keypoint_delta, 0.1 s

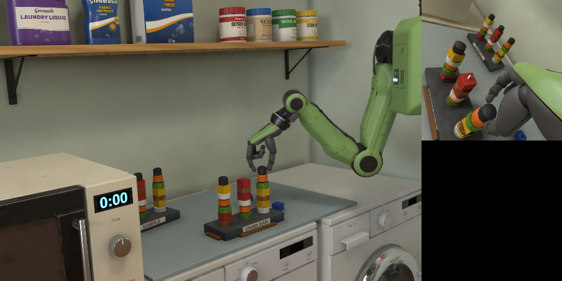R 139 325 1392, 0 100 0, -98 0 17, 18, tips 8 24 124, 22 68 125, 7 45 69, -10 42 62. Base. Camera 508, -1 17 99, 100 5 0

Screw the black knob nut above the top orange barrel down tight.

R500500500490500502511501498t489509500i510492500m500500500r500500500 B500500500
